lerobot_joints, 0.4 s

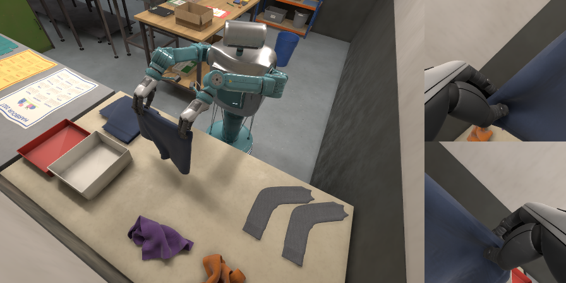R joints 118 16 -67 62 49 -76 41, 759 -125 1102, 33 0 -95, 95 1 33, 3, tips 16 40 123, 21 59 125, 5 58 126. L joints 134 12 -100 58 73 -63 53, 757 84 1101, 32 1 -95, -95 -1 -32, 2, tips 19 -41 123, 22 -59 126, 5 -57 125. Torso joints 154. Base. Camera 1142 386 1684, -55 -27 -79, -52 85 7
{"right_j1.pos": 118.0, "right_j2.pos": 16.4, "right_j3.pos": -67.0, "right_j4.pos": 61.6, "right_j5.pos": 49.5, "right_j6.pos": -76.3, "right_j7.pos": 40.8, "right_grip.pos": 4, "right_thumb_x.pos": 15.9, "right_thumb_y.pos": 40.1, "right_thumb_z.pos": 122.9, "right_index_x.pos": 20.9, "right_index_y.pos": 58.8, "right_index_z.pos": 125.1, "right_middle_x.pos": 5.3, "right_middle_y.pos": 58.3, "right_middle_z.pos": 125.5, "left_j1.pos": 134.0, "left_j2.pos": 11.6, "left_j3.pos": -100.0, "left_j4.pos": 57.6, "left_j5.pos": 72.8, "left_j6.pos": -63.3, "left_j7.pos": 52.7, "left_grip.pos": 2, "left_thumb_x.pos": 19.0, "left_thumb_y.pos": -41.0, "left_thumb_z.pos": 123.0, "left_index_x.pos": 22.2, "left_index_y.pos": -59.2, "left_index_z.pos": 125.8, "left_middle_x.pos": 5.5, "left_middle_y.pos": -56.6, "left_middle_z.pos": 125.1, "t1.pos": 153.7, "forward.pos": 0.0, "left.pos": 0.0, "turn_left.pos": 0.0}

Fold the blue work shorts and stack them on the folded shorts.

{"right_j1.pos": 118.8, "right_j2.pos": 15.8, "right_j3.pos": -66.7, "right_j4.pos": 60.2, "right_j5.pos": 49.6, "right_j6.pos": -76.4, "right_j7.pos": 40.0, "right_grip.pos": 0, "right_thumb_x.pos": 20.5, "right_thumb_y.pos": 75.6, "right_thumb_z.pos": 102.9, "right_index_x.pos": 19.8, "right_index_y.pos": 33.8, "right_index_z.pos": 113.0, "right_middle_x.pos": 5.1, "right_middle_y.pos": 44.5, "right_middle_z.pos": 118.9, "left_j1.pos": 134.4, "left_j2.pos": 11.7, "left_j3.pos": -99.5, "left_j4.pos": 57.3, "left_j5.pos": 72.6, "left_j6.pos": -63.3, "left_j7.pos": 52.4, "left_grip.pos": 0, "left_thumb_x.pos": 20.4, "left_thumb_y.pos": -75.6, "left_thumb_z.pos": 103.7, "left_index_x.pos": 19.4, "left_index_y.pos": -32.8, "left_index_z.pos": 112.9, "left_middle_x.pos": 4.8, "left_middle_y.pos": -44.0, "left_middle_z.pos": 118.3, "t1.pos": 153.7, "forward.pos": 0.0, "left.pos": 0.0, "turn_left.pos": 0.0}
